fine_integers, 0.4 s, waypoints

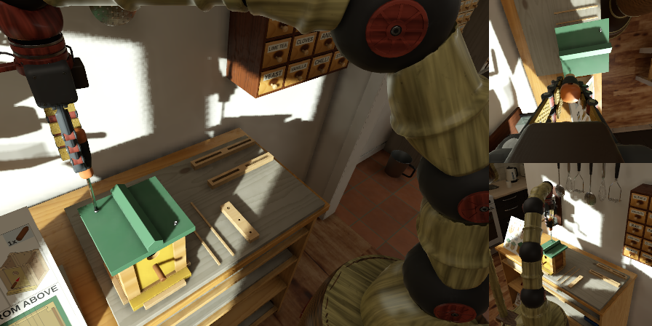R 628 272 354, 0 1 -100, -94 33 1, 30. Base. Camera 169 435 739, 41 -62 -67, -78 -62 10
62839,27180,35397,-18159,25567,189,3019,0,0,0

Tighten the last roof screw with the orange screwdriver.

63069,27181,35006,-13519,28320,173,0,3,5,-4
